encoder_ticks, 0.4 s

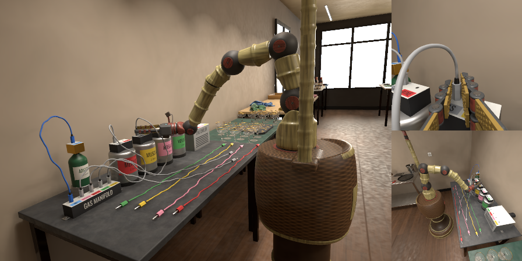R joints 5 14 77 55 140 62 21, 815 93 996, 87 50 0, 50 -87 1, 15. Torso joints 208. Base. Camera -141 1105 1265, 50 -84 -21, -87 -50 -6
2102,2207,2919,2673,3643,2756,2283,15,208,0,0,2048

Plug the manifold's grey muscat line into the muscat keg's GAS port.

2101,2200,2921,2679,3650,2754,2285,30,208,0,0,2048
